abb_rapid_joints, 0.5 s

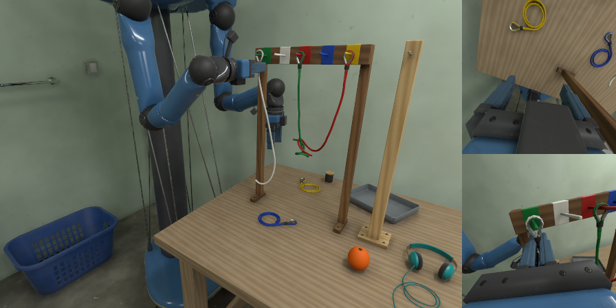R joints 4 2 126 87 -86 128, 437 -17 511, 15 99 0, 99 -15 0, 10. L joints -8 -6 118 0 -110 22, 394 173 203, 4 0 -100, 24 -97 1, 94. Torso joints 803. Base. Camera 928 -754 547, -60 72 -35, 77 64 -1
T_ROB_R: MoveAbsJ [3.9,2.2,125.5,87.4,-86.4,127.5], vmax, fine, tool0;
T_ROB_R: g_MoveTo 9.7;
T_ROB_L: MoveAbsJ [-7.9,-5.9,117.7,-0.1,-109.7,22.0], vmax, fine, tool0;
T_ROB_L: g_MoveTo 94.0;
Set_torso [803.0];
Set_base [0.0,0.0,0.0];

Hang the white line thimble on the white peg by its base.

T_ROB_R: MoveAbsJ [11.2,7.3,119.9,91.8,-92.2,127.1], vmax, fine, tool0;
T_ROB_R: g_MoveTo 0.0;
T_ROB_L: MoveAbsJ [-7.8,-5.7,117.5,-0.1,-109.7,22.0], vmax, fine, tool0;
Set_base [0.1,0.1,0.0];
